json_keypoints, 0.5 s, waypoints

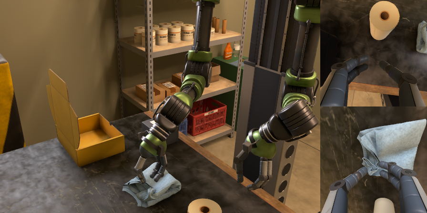R 542 30 929, 14 -1 -99, -99 0 -14, 26, tips 0 -22 146, 12 21 147, -12 21 146. L 387 288 1000, 34 0 -94, 0 -100 0, 24, tips 0 21 146, 12 -20 147, -12 -20 146. Base. Camera 1047 750 1612, -54 -71 -44, -80 61 0
{"right": {"points": [525.2, 31.8, 1047.9, 565.2, 30.3, 932.5, 519.8, 30.5, 925.9], "thumb": [0.0, -22.3, 145.6], "index": [11.5, 20.7, 146.6], "middle": [-11.5, 20.6, 146.5]}, "left": {"points": [346.0, 288.4, 1112.8, 386.5, 265.8, 1000.0, 386.5, 310.0, 999.8], "thumb": [0.0, 21.3, 145.8], "index": [11.5, -20.0, 146.7], "middle": [-11.5, -20.0, 146.4]}, "base": [0.0, 0.0, 0.000]}

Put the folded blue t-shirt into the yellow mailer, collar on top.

{"right": {"points": [501.1, 17.0, 1022.5, 551.9, 16.5, 911.4, 507.5, 16.6, 900.5], "thumb": [0.0, -22.4, 145.5], "index": [11.5, 21.1, 146.5], "middle": [-11.5, 20.7, 146.4]}, "left": {"points": [346.3, 288.4, 1112.7, 386.7, 265.8, 999.9, 386.8, 310.1, 999.7], "thumb": [0.0, 21.6, 145.9], "index": [11.5, -19.9, 146.9], "middle": [-11.5, -20.4, 146.5]}}
